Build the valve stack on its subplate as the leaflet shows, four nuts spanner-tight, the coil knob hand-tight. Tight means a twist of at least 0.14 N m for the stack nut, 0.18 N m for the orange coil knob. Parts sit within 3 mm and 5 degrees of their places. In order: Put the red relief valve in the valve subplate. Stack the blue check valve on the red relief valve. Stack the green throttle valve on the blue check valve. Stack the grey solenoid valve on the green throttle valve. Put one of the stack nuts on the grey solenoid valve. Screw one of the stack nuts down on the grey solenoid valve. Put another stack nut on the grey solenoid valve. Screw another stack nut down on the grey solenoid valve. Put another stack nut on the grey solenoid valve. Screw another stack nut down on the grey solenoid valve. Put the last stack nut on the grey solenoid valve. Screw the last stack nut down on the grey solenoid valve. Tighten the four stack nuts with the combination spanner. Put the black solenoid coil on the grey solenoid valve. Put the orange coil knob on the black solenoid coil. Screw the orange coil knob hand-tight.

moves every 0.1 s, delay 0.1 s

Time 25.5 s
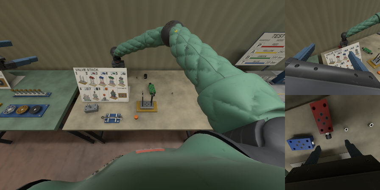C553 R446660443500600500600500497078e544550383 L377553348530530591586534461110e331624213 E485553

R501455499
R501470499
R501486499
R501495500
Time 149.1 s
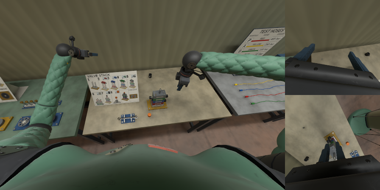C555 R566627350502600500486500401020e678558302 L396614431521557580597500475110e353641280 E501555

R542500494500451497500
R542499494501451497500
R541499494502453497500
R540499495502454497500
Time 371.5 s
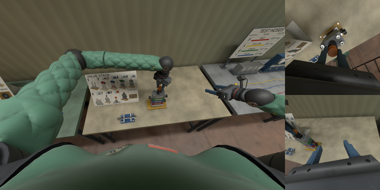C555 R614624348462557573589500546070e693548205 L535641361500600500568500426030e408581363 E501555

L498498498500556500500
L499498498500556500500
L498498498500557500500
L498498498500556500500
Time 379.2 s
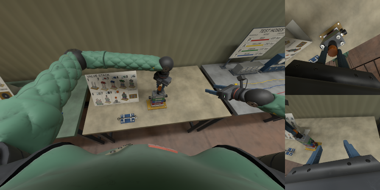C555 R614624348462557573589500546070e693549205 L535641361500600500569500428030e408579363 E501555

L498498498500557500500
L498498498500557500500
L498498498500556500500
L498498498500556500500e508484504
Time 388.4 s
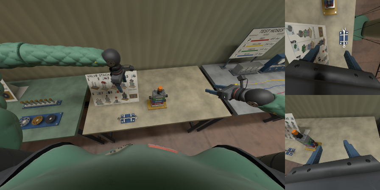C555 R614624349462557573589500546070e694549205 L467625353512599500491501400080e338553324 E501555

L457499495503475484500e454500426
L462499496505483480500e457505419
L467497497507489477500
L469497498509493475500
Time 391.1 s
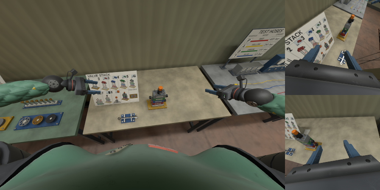C555 R615624350462557573589500546070e695549207 L429623350573558536544500410080e306552244 E501555

done
